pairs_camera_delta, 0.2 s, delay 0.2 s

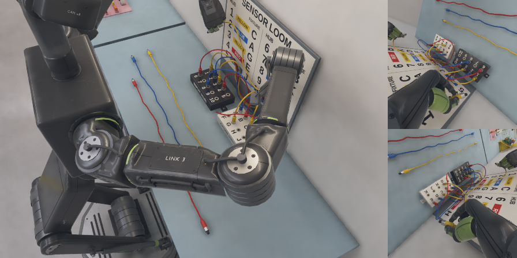R 258 -57 856, 55 61 57, -44 -37 82, 1, tips 19 36 124, 16 59 125, 7 45 63, -10 43 56, -22 41 51. L 71 -381 1102, 22 8 97, -28 -95 14, 0, tips 17 -35 124, 16 -55 126, 7 -45 63, -10 -43 56, -22 -41 51. Base. Camera 896, 0 -61 -79

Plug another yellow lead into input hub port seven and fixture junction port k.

R: position x=-44 y=+19 z=+57 rotation rx=+13.2 ry=+0.6 rz=+0.9 grip=-1 thumb thumb_x=+1 thumb_y=+12 thumb_z=-4 index index_x=+2 index_y=-11 index_z=-4 middle middle_x=+0 middle_y=+0 middle_z=+0 ring ring_x=+0 ring_y=+0 ring_z=+0 little little_x=+1 little_y=+0 little_z=+1 | L: position x=-14 y=+71 z=+15 rotation rx=-8.8 ry=+7.1 rz=-6.8 grip=+1 thumb thumb_x=+2 thumb_y=-11 thumb_z=-3 index index_x=+2 index_y=+11 index_z=-4 middle middle_x=+0 middle_y=+0 middle_z=+0 ring ring_x=+0 ring_y=+1 ring_z=+0 little little_x=+1 little_y=+0 little_z=+1 | base forward=+0 left=+0 turn_left=+0.0
